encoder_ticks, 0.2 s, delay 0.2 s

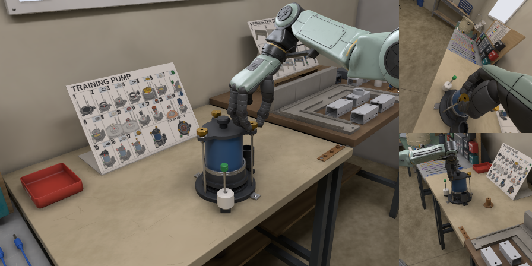R joints 13 35 67 38 -100 -83, 673 -8 202, -1 0 -100, 20 98 0, 17, tips 20 38 148, 30 74 150, 7 74 150, -13 49 74. Torso joints 820. Base. Camera 100 508 516, 78 -48 -40, -55 -83 -6
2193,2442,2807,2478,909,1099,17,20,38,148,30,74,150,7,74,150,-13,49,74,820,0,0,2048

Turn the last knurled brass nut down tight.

2178,2307,3032,2380,1072,1496,1,24,72,134,28,57,144,7,58,142,-13,50,69,820,0,0,2048
